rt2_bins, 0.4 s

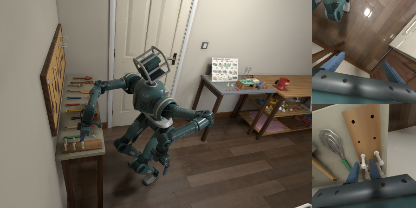R 588 33 56, 23 -10 -97, 38 93 0, 28. L 317 471 57, 0 0 -100, 0 100 0, 110. Base. Camera 907 923 961, -61 -58 -54, -75 64 15

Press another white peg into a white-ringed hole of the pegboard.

0 128 128 120 128 128 128 190 128 128 128 128 128 128 0 128 128 128
